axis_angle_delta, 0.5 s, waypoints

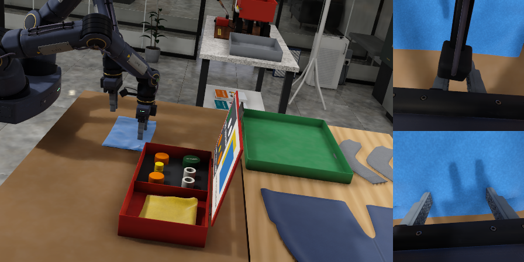R 530 -6 834, 0 0 -100, 1 100 0, 84. L 413 -4 918, 9 0 -100, -1 -100 0, 22. Base. Camera 733 -1647 1573, 0 92 -39, 99 6 13

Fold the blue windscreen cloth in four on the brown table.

right position: 1.5 0.0 -0.2; rotation: -0.91 0.39 -0.12 0.1; gripper: 8.4
left position: 0.0 0.0 0.0
base: 0.0 0.0 0.0
